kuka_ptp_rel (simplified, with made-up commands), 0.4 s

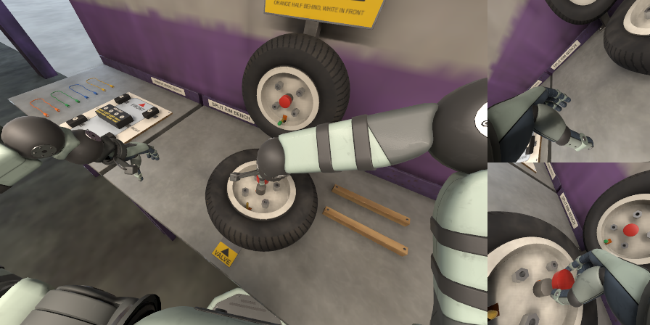R joints 133 1 57 111 54 6 12, 475 14 168, 0 -1 -100, 100 10 0, 23, tips 13 14 104, 13 62 106, 5 37 55, -8 36 48. L joints 169 80 29 125 69 4 -53, 432 363 198, -1 1 -100, -100 6 1, 70, tips 13 2 105, 18 -81 105, 3 -81 105, -10 -81 102. Torso joints 766. Base. Camera 130 15 635, 64 10 -76, 16 -99 0

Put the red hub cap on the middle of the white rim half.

R: PTP_REL {A1 -3.43, A2 -2.26, A3 -1.96, A4 0.06, A5 -0.92, A6 4.04, A7 1.85}
R: GRIP(8.2)
L: PTP_REL {A1 0.03, A2 0.03, A3 0.01, A4 0.05, A5 0.04, A6 0.02, A7 0.03}
L: GRIP(69.9)
